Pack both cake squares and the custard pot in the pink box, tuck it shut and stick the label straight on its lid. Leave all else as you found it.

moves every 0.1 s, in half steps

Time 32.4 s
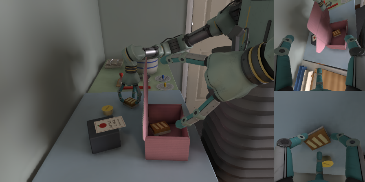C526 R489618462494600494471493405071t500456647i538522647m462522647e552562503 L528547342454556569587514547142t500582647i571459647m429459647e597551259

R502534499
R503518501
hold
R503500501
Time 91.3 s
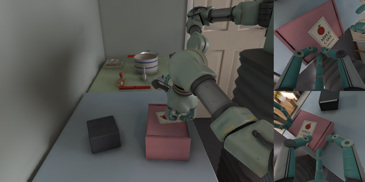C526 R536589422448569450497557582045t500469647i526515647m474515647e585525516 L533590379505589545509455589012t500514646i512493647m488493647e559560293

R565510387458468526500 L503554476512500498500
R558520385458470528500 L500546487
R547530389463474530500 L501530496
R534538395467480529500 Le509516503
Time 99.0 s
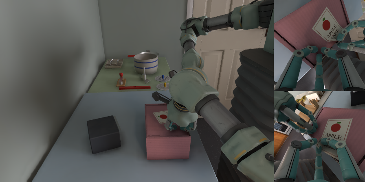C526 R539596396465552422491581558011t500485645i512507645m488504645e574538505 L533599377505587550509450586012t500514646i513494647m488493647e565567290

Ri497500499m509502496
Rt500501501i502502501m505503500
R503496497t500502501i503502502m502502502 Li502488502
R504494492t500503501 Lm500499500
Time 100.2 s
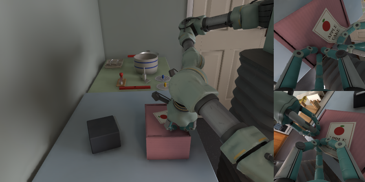C526 R539594393465553422490580559001t500494645i510505644m493503645e572537503 L533599377505587550509450586012t500514646i512493646m488493646e565567290

hold
R499492498i495499498m507497496
hold
hold
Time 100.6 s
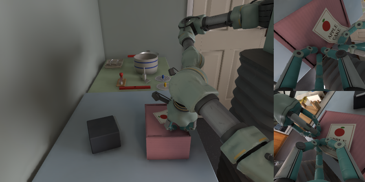C526 R538593393465553422490580559000t500494645i510505644m494504645e571536502 L533599377505587550509450586012t500514646i512493646m488493646e565567290

Li502489503
hold
R502498499
hold
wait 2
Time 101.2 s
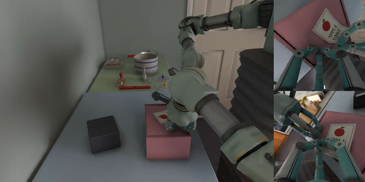C526 R538593393465553422490580559000t500494645i510505644m494504645e571536502 L533599377505587550509450586012t500514646i512493647m488493646e565567290

hold
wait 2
R500484500501504502500 L494480487497504499500
R495468497500510506500 L482458476496510499500
R490450495499516511500i495500498m506496496 L456434466492522500500
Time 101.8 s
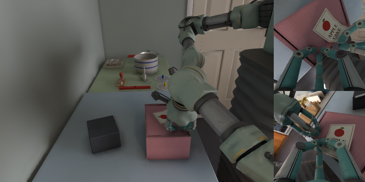C526 R538591393463552423491580559000t500494645i510505644m494504645e571536503 L532597376506587549510451586015t500514646i512486648m488493646e564565289

R486442490498520513500 L434424462490536501500i501500500
R479442481498524513500 L420432471489546504500i499508498
R473446475497526516500m505495497 L417444484489554504500i499510498
R468456470497526516500e478538463 L425460496489552506500
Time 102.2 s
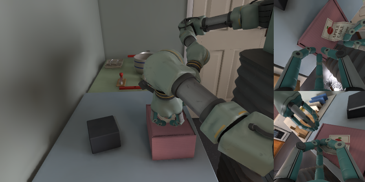C526 R535584391453550427492580559000t500495645i509506644m495504644e570537501 L523588371513589543526455586015t500514646i513488648m488493646e554550292

R468466470497526516500i496498499m505494497 L437470501491546505500
R471476474497524516500m505495497 L460480500495532504500
R476482478498520513500 Li499501499
Rt500505497i495497497m508494495
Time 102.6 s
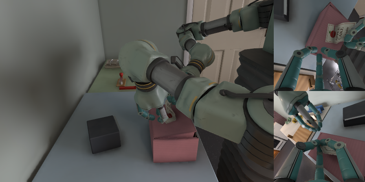C526 R529579387439544434494581559000t500494645i508506645m494505645e567544495 L513584371521591535546459579012t500514647i513493647m488493646e548541298

R493492492t500507497i494496496m509493494
Rt500508496i492495495m511493493
Ri492494495
Ri492494495m511492493
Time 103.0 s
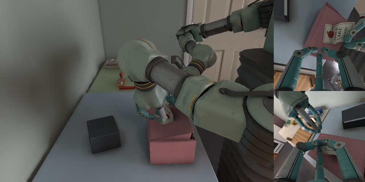C526 R528578386436542436494580559000t500495645i507505644m494505645e566546494 L513584371521591535547459578012t500514647i512493646m488493646e548540299

hold
hold
Ri492495495
hold
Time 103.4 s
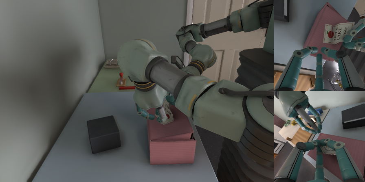C526 R528578386436542436494581559000t500495645i507504644m494505645e566546494 L513584371521591535547459578012t500514647i512493646m488493646e548540299

L503498501
hold
hold
L523498499502488499500
L544496499504474499500e524538469
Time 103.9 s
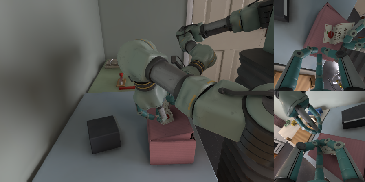C526 R528578386436542436494581559000t500495645i507504644m494505645e566546494 L513584371521591535547459578012t500514647i512493646m488493646e548540298

L568494497506458498500e539558452
L582494495508448498500
L587500498511444496500
L584510501511444496500
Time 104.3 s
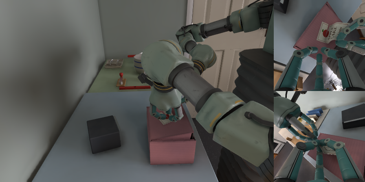C526 R528578386436542436494580559000t500495645i507504644m494505645e566546494 L522584371514590541530457585012t500514647i512493646m488493646e555550290

L571522507511448496500
L557532509510452497500
L538540509508466498500
L521542506
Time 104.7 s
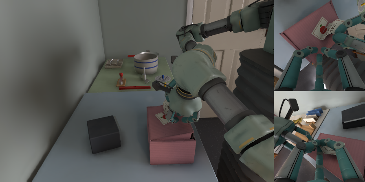C526 R528578386436542436494580559000t500495645i507504644m494505645e566546494 L533588372502587549503451587012t500514647i512493646m488493646e563560285

L511540503
L504538501
L502532499
L502530499
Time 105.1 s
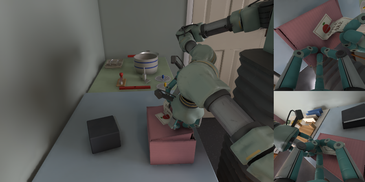C526 R528579386436542436494580559000t500495645i507504644m494505646e566546494 L534594373500587550500450587010t500514647i512493646m489495645e566564285

L502526499
L503524501m499496502
L503518501
L503514501i501499501m499497501
